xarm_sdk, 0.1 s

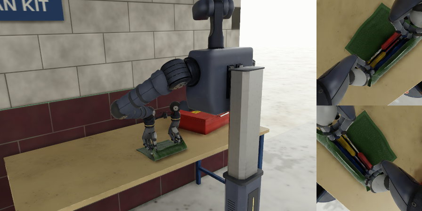R 415 -90 60, -59 -11 -80, 79 14 -60, 0, tips 18 44 122, 23 59 126, 4 56 125, -12 52 122, -27 53 109. L 428 88 63, -58 13 -81, -79 18 59, 0, tips 17 -51 120, 24 -54 125, 5 -53 124, -13 -49 121, -28 -52 109. Base. Camera -714 912 697, 77 -58 -25, -61 -79 -4
right.set_servo_cartesian([415.0, -90.1, 60.3, -143.1, 0.1, 100.4])
right.set_gripper_position(0)
right.move_thumb(17.6, 44.1, 122.1)
right.move_index(22.9, 58.6, 125.7)
right.move_middle(4.4, 56.2, 124.8)
right.move_ring(-12.5, 51.5, 121.6)
right.move_little(-27.3, 53.4, 108.8)
left.set_servo_cartesian([427.7, 88.2, 62.9, 143.7, -0.2, -102.5])
left.set_gripper_position(0)
left.move_thumb(16.5, -51.0, 120.0)
left.move_index(24.1, -54.1, 125.3)
left.move_middle(4.5, -52.7, 123.7)
left.move_ring(-12.7, -49.4, 121.3)
left.move_little(-27.7, -51.7, 109.2)
base.move(0.0, 0.0, 0.0)

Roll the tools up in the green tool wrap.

right.set_servo_cartesian([419.7, -89.9, 60.6, -140.4, 0.3, 100.4])
right.move_thumb(18.8, 67.3, 110.0)
right.move_index(19.9, 41.0, 118.7)
right.move_middle(4.7, 48.3, 120.9)
right.move_little(-27.2, 53.4, 108.8)
left.set_servo_cartesian([431.3, 87.9, 63.2, 141.2, 0.1, -102.5])
left.move_thumb(18.5, -68.6, 110.2)
left.move_index(20.1, -38.4, 118.3)
left.move_middle(4.7, -47.7, 121.1)
left.move_ring(-12.7, -49.9, 121.3)
left.move_little(-27.7, -52.1, 109.2)
